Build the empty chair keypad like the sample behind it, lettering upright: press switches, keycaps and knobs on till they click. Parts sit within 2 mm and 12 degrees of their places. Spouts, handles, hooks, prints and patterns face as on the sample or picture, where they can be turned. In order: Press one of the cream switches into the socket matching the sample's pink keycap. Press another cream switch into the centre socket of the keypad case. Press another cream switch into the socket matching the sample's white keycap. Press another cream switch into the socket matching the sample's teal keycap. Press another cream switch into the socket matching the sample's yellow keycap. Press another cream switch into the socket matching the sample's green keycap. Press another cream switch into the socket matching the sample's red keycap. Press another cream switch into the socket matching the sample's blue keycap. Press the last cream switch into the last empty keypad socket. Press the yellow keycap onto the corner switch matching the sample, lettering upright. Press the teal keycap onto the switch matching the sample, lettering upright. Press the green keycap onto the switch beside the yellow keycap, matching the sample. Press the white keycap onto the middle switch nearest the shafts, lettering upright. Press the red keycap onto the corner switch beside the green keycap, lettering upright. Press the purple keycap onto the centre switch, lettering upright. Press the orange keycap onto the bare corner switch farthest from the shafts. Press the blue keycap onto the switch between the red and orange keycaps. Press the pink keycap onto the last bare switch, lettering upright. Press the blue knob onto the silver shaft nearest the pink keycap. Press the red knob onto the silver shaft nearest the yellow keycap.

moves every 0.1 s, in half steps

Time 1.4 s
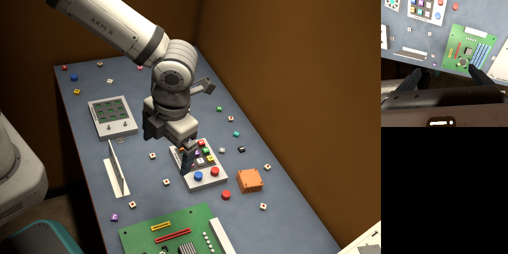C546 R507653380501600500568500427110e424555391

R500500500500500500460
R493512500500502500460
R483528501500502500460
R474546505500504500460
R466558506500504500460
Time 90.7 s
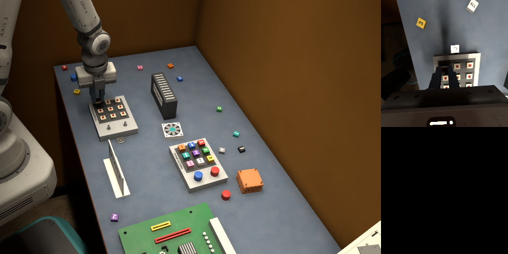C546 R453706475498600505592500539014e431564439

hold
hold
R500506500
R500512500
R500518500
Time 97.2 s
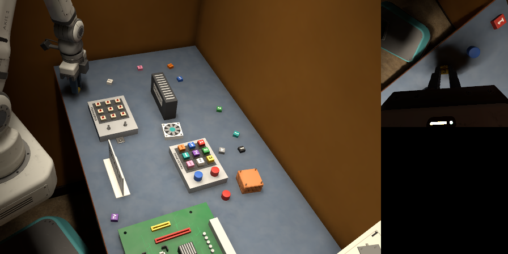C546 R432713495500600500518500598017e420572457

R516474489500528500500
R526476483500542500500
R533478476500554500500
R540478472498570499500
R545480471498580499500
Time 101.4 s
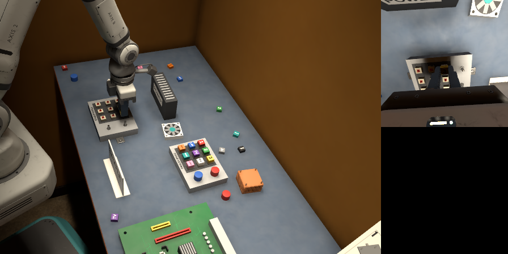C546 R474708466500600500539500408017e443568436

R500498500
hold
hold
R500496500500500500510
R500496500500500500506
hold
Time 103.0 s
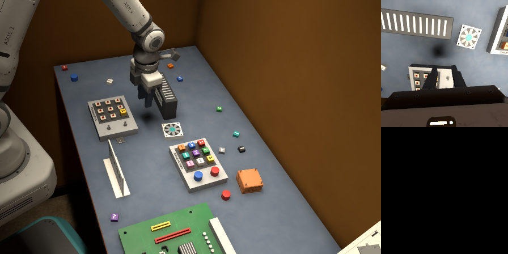C546 R493694466500600500555500417032e445566429

R609492497500480500500
R609496497500480500500
R610500498499478497500
R611504497499478497500
R610508496500478500500
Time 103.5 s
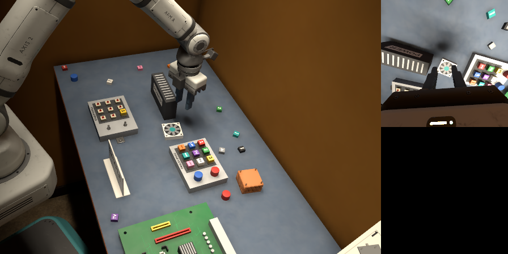C546 R523693465500600500571500429032e461576430

R609512497500480500500
R609516497501480498500
R607520496501478498500
R605526495501478498500
R597532497500480500500
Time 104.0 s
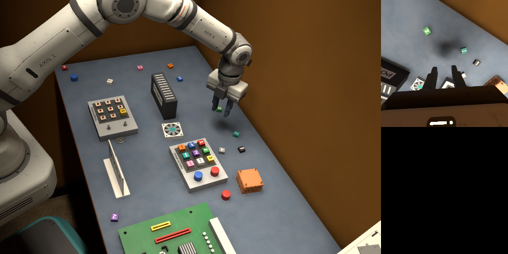C546 R552698464499600500584501445032e478594432

R584536499498480499500
R563540500499480497500
R539542500501484498500
R520532498501490498500
R507516500
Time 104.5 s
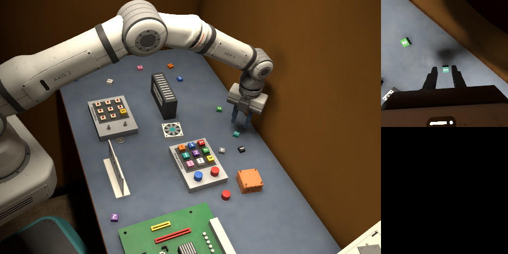C546 R567708464500600500591500459032e489612433

hold
hold
hold
R493508484500498500500
R487518471
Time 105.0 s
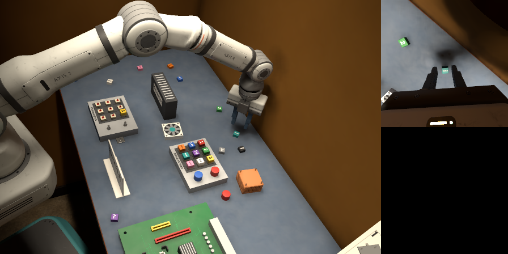C546 R567709463500600500591500460032e489611432

R490528478
R497532493
R500528500
R501516498
R498506499
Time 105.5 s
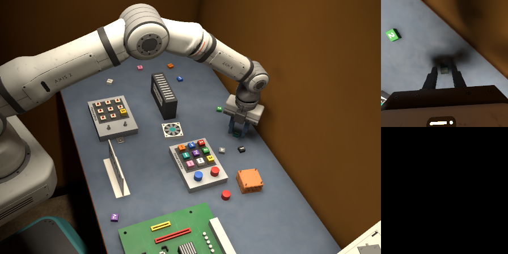C546 R566716460500600500592500460032e490613431

hold
hold
R500498500500500500468
hold
hold
hold
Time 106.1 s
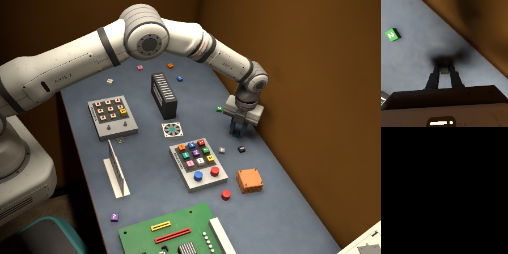C546 R566716460500600500592500460019e490613431

hold
hold
hold
hold
R500486500
R497472498
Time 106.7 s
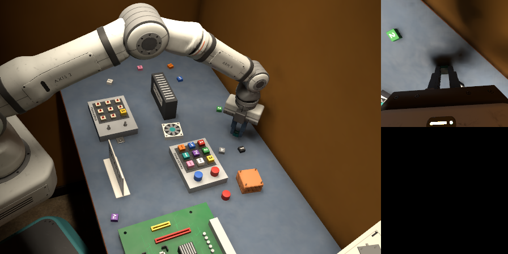C546 R566714460500600500592500460017e489613431

R481460500500506500500
R461458503500512500500
R436456506500516500500
R417458506500518500500
R403460507500518500500
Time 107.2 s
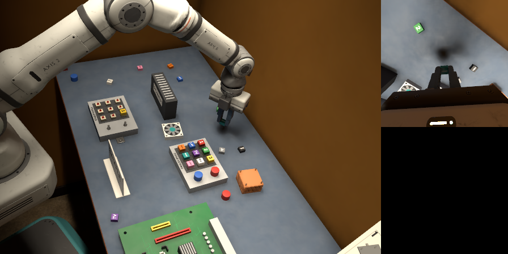C546 R551704461501600500586499448017e480596431

R394464506499520502500
R391468507499520502500
R391470507499520502500
R391474507502518501500
R389476506502518501500
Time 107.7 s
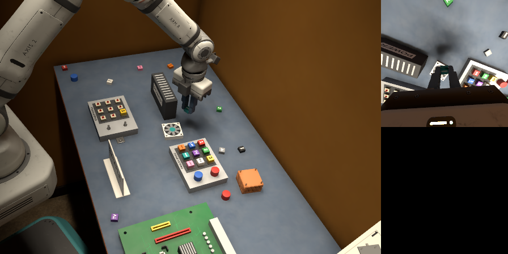C546 R521696463501600500575500434017e462577430

R389478506499520502500
R388480508499520502500
R387484510499520502500
R388488508500520500500
R388492508500518500500
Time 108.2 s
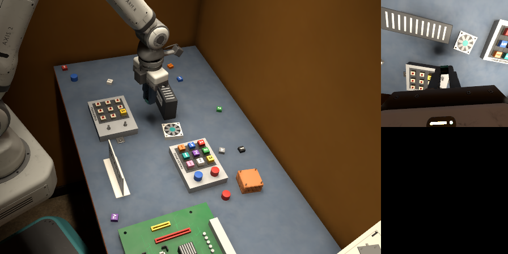C546 R491692465501600500561499421017e443565428

R388496508502518501500
R388502508501520503500
R391510507499520502500
R403524507500518500500
R419534507502518501500
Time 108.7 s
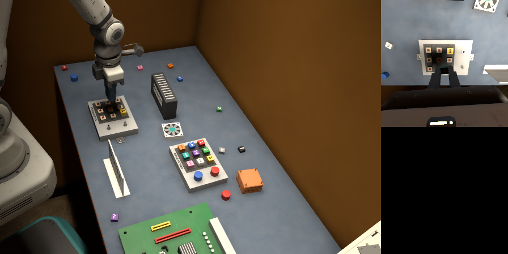C546 R462695467501600500546499411016e429559427

R444542504501516503500
R468544502499512502500
R487538502500508500500
R496526500
R500514500
